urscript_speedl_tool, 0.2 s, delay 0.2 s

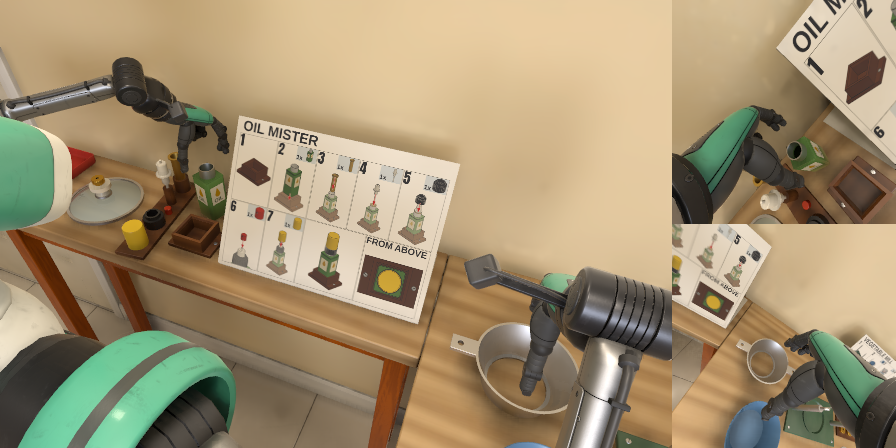R 249 459 302, 0 100 0, 43 0 90, 96, tips 15 -12 123, 21 106 124, 4 106 125, -13 107 122, -28 104 102. L -260 549 800, 0 100 0, -64 0 -77, 84, tips 15 3 125, 24 -97 126, 6 -96 125, -10 -40 66, -21 -39 60. Base. Camera 705, 2 68 74, 100 -3 0

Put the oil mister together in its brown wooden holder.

speedl(in_tool([0.000, 0.000, 0.000, 0.00, 0.00, 0.00]), a=5) # right
rq_move(0) # right
set_thumb([0.000, 0.000, 0.000]) # right
set_index([0.000, 0.000, 0.000]) # right
set_middle([0.000, 0.000, 0.000]) # right
set_ring([0.000, 0.000, 0.000]) # right
set_little([0.000, 0.000, 0.000]) # right
speedl(in_tool([0.003, -0.002, 0.090, 0.00, 0.00, 0.00]), a=5) # left
rq_move(64) # left
set_thumb([0.001, -0.011, 0.000]) # left
set_index([0.000, 0.012, 0.000]) # left
set_middle([0.000, 0.019, 0.000]) # left
set_ring([0.000, 0.000, 0.000]) # left
set_little([0.000, 0.000, 0.000]) # left
set_base([0.000, 0.000, 0.00])
